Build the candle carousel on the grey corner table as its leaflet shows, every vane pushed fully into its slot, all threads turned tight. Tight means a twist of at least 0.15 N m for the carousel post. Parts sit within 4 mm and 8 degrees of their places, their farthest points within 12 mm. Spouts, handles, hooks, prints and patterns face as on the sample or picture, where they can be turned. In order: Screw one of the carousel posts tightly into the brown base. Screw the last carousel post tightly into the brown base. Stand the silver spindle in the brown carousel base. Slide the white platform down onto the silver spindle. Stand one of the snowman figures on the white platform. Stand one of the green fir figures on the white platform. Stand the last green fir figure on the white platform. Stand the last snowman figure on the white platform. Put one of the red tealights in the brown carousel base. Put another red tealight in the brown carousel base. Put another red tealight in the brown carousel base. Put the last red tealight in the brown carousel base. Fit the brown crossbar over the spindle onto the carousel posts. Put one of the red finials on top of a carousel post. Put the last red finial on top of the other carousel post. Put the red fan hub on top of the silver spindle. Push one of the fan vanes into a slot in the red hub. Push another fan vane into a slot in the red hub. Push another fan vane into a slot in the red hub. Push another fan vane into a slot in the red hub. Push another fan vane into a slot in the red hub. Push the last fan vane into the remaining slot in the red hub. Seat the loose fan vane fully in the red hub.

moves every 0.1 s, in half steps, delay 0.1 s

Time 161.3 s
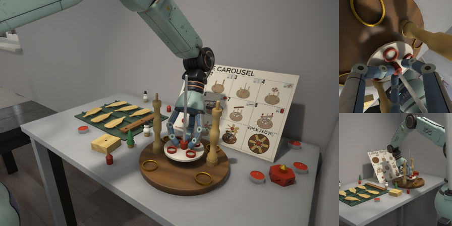C524 R512581385483585450469447421028t500489633i525512646m475512646e468477374

hold
hold
hold
R505486514
R512466531
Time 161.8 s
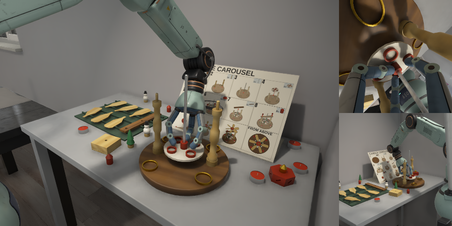C524 R513580386483585450469447421034t500489633i528515647m472515647e467477375

R511442545506500498500
R504424552510500497500i500501500
R484410545519500493500m500501500
R465404531527500490500
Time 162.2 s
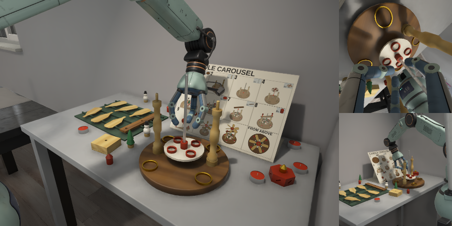C524 R513564397485589457468454417034t500489633i528515647m472515647e463470374

R449400514529500490500
R440404501531500490500
R437416481531500490500
R441430457531500490500
